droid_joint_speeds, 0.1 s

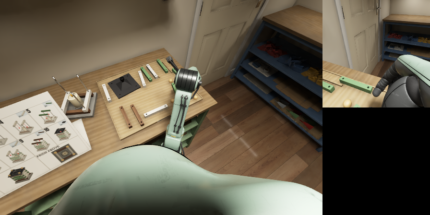R joints 35 21 134 -1 -108 51, 545 -282 122, 53 18 -83, 27 -96 -3, 12, tips 19 34 148, 21 79 150, 8 52 89, -14 48 79. Torso joints 510. Base. Camera 97 -23 628, 52 -18 -83, -33 -95 0

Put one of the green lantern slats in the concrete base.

[-0.32, -0.26, 0.21, -0.86, -0.03, 0.36, 0.89, 0.000, 0.000, 0.000, 0.000, 0.000, 0.000, 0.000, 0.000, 0.000, 0.000, 0.000, 0.000, 0.000, 0.000, 0.000, 0.00]
